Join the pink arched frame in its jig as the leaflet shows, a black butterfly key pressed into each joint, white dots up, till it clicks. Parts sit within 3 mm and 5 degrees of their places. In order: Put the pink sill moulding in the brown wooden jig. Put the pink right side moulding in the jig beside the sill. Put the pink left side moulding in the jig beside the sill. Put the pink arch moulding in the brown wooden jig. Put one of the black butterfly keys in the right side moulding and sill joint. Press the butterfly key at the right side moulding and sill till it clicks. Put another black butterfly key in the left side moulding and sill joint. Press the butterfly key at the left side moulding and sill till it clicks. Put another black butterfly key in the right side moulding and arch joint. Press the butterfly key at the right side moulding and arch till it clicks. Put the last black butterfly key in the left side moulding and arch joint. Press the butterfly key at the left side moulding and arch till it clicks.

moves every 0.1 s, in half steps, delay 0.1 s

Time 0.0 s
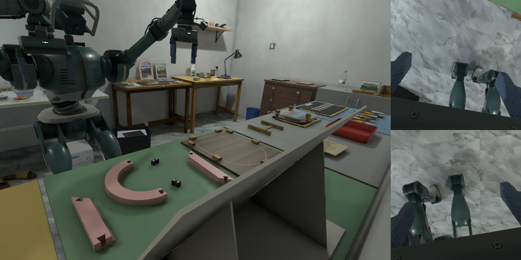C521 R381524423500600500433500425110e310482402 L488508481500600500434500425110e450472543

hold
B502501500
B508503499
B517505497
B526508495
B534511494
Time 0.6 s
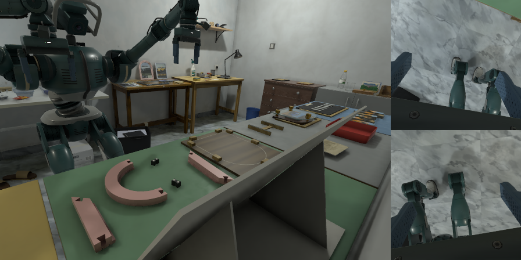C521 R387524420500600500433500426110e316482399 L494508477500600500433500426110e457472539

B540514493
B546516492
B552517491
B557518490
B561520490
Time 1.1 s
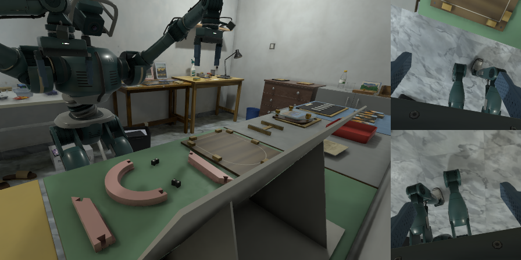C521 R409524407500600500430500428110e337482389 L518508460500600500431500428110e483472524

B563521489
B565521489
B565521489
B565521489
B564521489
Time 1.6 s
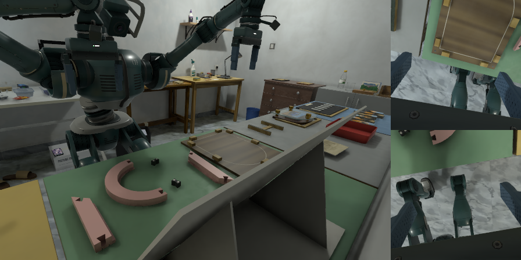C521 R439524389500600500427500431110e366482374 L550508438500600500428500431110e517472503

B561520489
B557518490
B552517491
B546515492
B540513493
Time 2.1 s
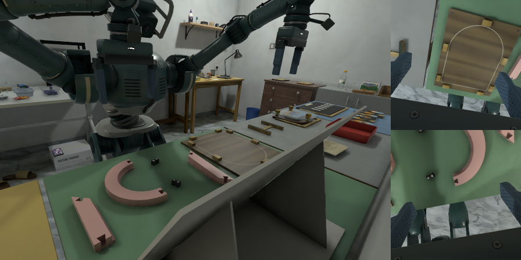C521 R463524372500600500425500434110e390482360 L576509417500600500425500434110e546472483

B533511494
B525509495
B517506497
B509503499
hold
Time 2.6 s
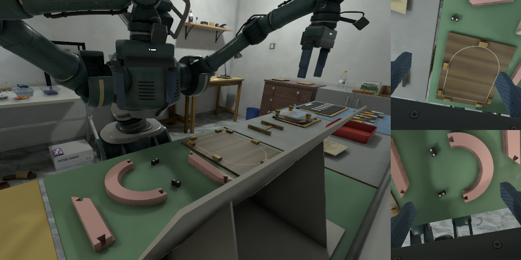C521 R473524365500600500424500435110e400482354 L586509408500600500424500435110e558472475

hold
hold
hold
hold
R508508506500500500460
R520520512500500500460
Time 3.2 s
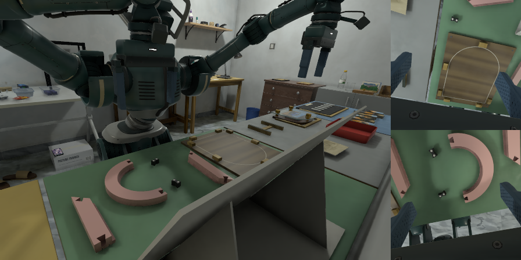C521 R473525365500600500424500435110e400482354 L586508408500600500424500435110e557472475

R538540521500502500460
R555556529500502500460
R569568537500502500462e574498496
R577576542500504500500e586500500
R579580542500506500500e594508502
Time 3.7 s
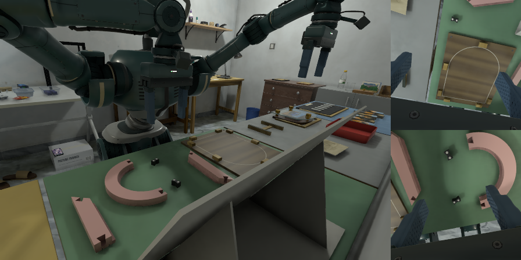C521 R487539373500600500423500436067e418482353 L586508408500600500424500435110e557472475

R579580542e596516506
R575578540500504498500e592520510
R569574539500504498500
R555566531
R538554521500502498500
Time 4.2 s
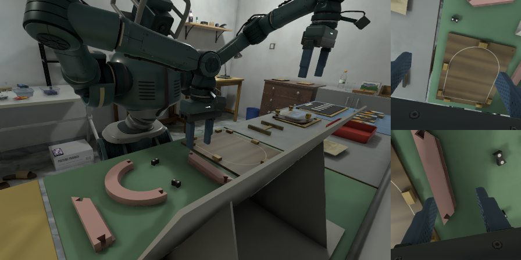C521 R507560384499600500420499439052e442488355 L586508408500600500424500435110e557472475

R522538510
R510526504
hold
R500504500
hold
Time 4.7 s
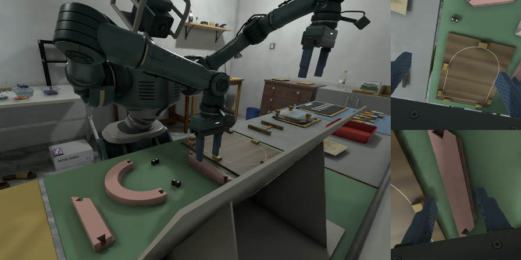C521 R511568386500600500420500440052e446491356 L586508408500600500424500435110e558472475

hold
R498512500
R498524502500500500490
R498530502
R500530500
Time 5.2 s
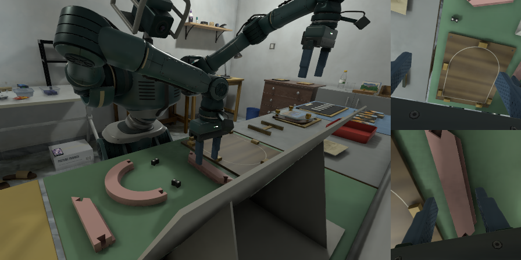C521 R511572386500600500420500440042e447493355 L586508408500600500424500435110e558472475

R500524500e506506500
R500514500e504500502
R500506500
hold
hold
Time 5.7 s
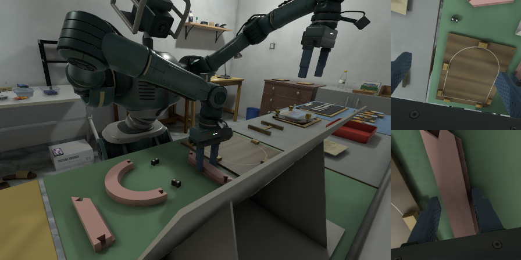C521 R511576386500600500420500440042e448494355 L586508408500600500424500435110e558472475

hold
R500500502500500500476
hold
hold
hold
hold
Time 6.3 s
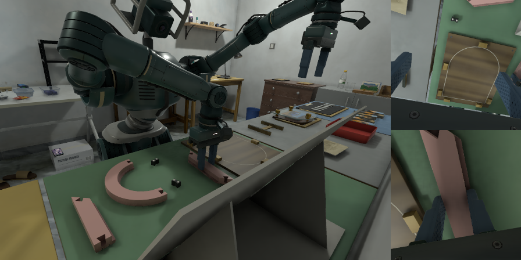C521 R511576386500600500420500440029e448494355 L586508408500600500424500435110e558472475

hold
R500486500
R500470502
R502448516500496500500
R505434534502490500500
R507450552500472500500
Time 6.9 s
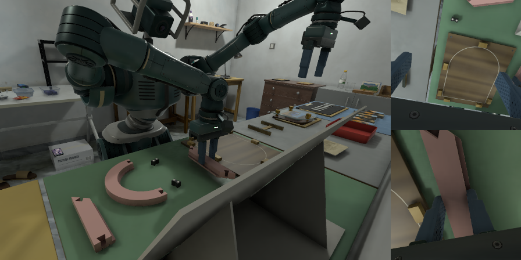C521 R511568389500600500421500438029e447490357 L586508408500600500424500435110e558472475

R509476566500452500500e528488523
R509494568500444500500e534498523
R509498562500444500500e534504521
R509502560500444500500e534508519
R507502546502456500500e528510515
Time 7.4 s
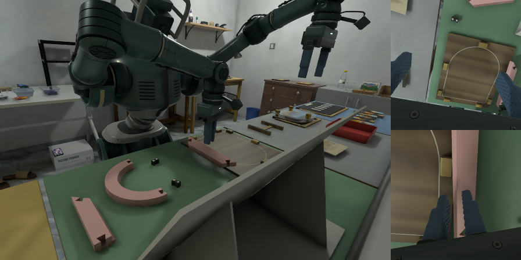C521 R514563406500600500457500410018e456489363 L586508408500600500424500435110e557472475

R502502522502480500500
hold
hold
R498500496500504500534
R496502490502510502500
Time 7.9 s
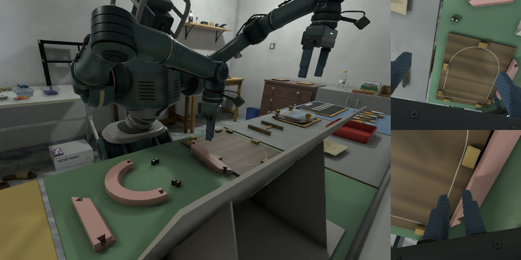C521 R514563410500600501471501404018e458490364 L586508408500600500424500435110e558472475

R494502486504522502500
R494502486506532502500
R492504484508540504500
R490504482510546504500
R492504482508546502500
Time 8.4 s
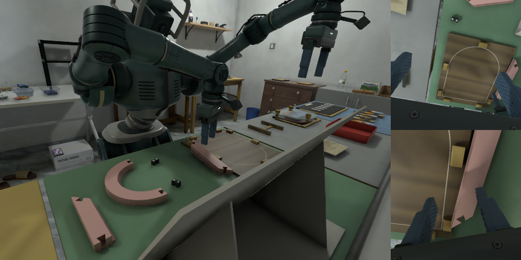C521 R512564407498600506445504416052e453491360 L586508408500600500424500435110e558472475

R494504486508542502500e478496488
R494502488508534502500
R496502488506526500500
R496502490504518500500
R496502492502510500500
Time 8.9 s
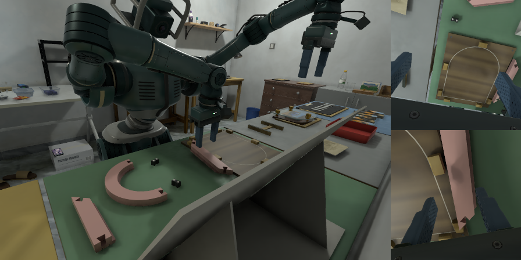C521 R511564403501599513421509439052e448491357 L586508408500600500424500435110e557472475

R498500496
hold
hold
R504502496496500500484
R506506492490500500500
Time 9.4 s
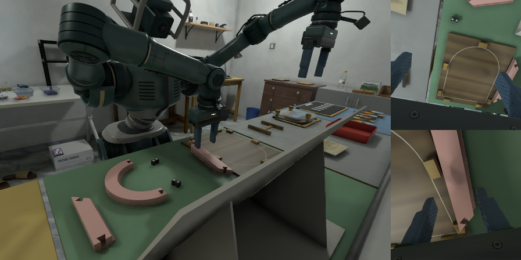C521 R510565402501599514419509442052e448491357 L586508408500600500424500435110e557472475

R508510488486500500500
R508510486482502502500
R508508488486502502500
R506506492492500500500
R502504496496500500500
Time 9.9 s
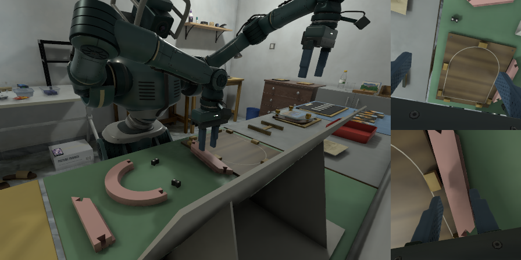C521 R512567399500600501419501442036e452489360 L586508408500600500424500435110e557472475

R500500498498500500500
hold
hold
R498500500500498500500
R498500500500494500500
R498500498500494500500
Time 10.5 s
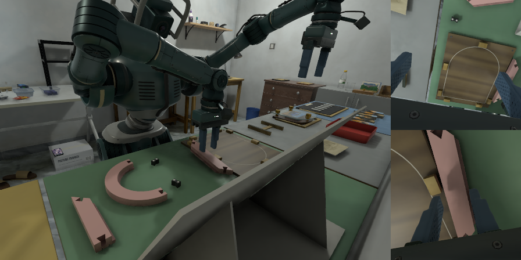C521 R512567398500600500419500441036e452489360 L586508408500600500424500435110e557472475

R498500498500496500500
hold
hold
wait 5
R500498500504500500500
R500496502510502500500
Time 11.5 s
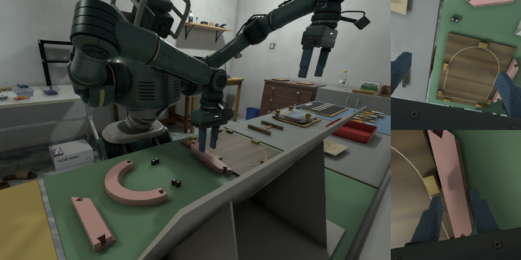C521 R512567398500600500421500439036e451489360 L586508408500600500424500435110e557472475

R502494502514504498500
R502492502516504498500
R502492502514504500500
R502496502510502500500
hold
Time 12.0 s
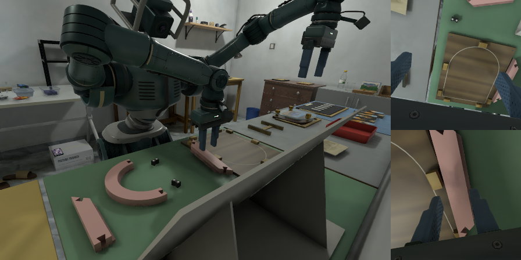C521 R513565399501599513419509442036e448493356 L586508408500600500424500435110e557472475

hold
hold
R500512502
R500526502e506506500
R500536500e506510498
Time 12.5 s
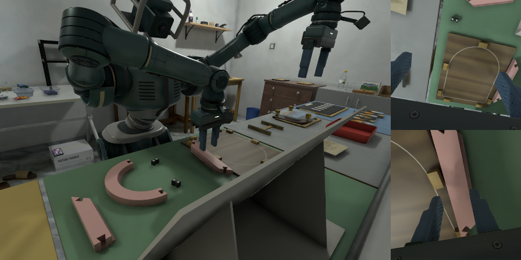C521 R513567399501599514419509442036e449494356 L586508408500600500424500435110e557472475

R500534500e506516496
R500526500e504510498
R500516500
R500506500
R500502500
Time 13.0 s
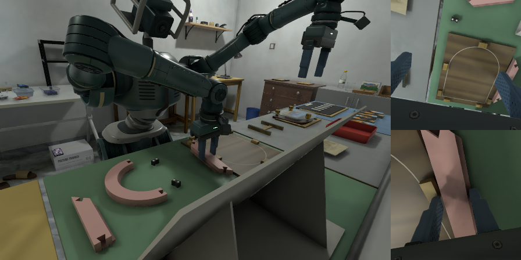C521 R513574399501599514419509442036e450496356 L586508408500600500424500435110e558472475

hold
hold
R500502498502500500482
hold
hold
hold
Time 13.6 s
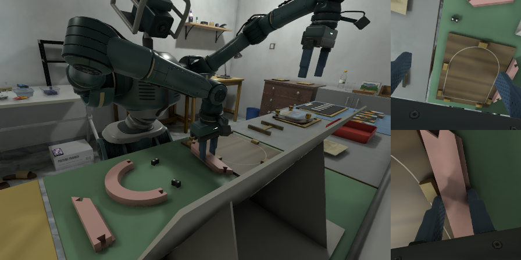C521 R513574399502599515419510442029e450496355 L586508408500600500424500435110e558472475

hold
hold
R500488500
R500472502
R504448516498496500500
R505434532498488500500
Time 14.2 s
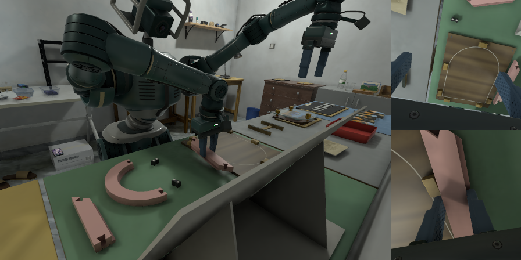C521 R513568400502599514420510441029e449493356 L586508408500600500424500435110e558472475

R505452546498470500500
R505478552496452500500e533490525
R507496550496444498500e539498527
R507500548496442498500
R505502548496444498500
